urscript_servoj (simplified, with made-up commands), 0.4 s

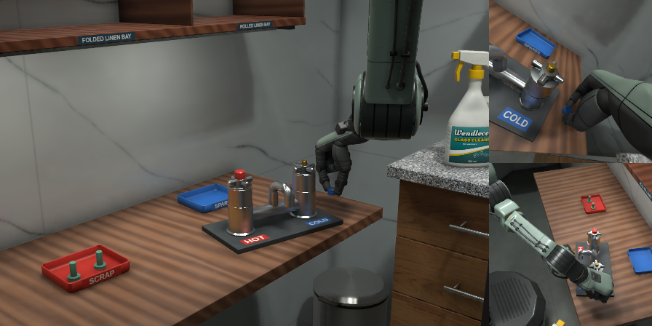R joints 72 19 70 28 -62 -50, 354 -524 63, 0 0 -100, 88 -48 0, 6, tips 19 39 148, 22 74 150, 8 54 76, -13 51 68. Torso joints 797. Camera -122 720 517, 48 -83 -29, -87 -49 -1
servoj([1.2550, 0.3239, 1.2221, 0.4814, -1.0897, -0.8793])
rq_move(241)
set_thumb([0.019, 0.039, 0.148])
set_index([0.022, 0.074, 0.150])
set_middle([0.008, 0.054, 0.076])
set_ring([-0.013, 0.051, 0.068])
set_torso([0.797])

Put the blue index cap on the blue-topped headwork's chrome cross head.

servoj([1.2037, 0.2609, 1.5442, 0.4134, -1.3051, -0.7086])
rq_move(255)
set_thumb([0.021, 0.052, 0.144])
set_index([0.024, 0.060, 0.146])
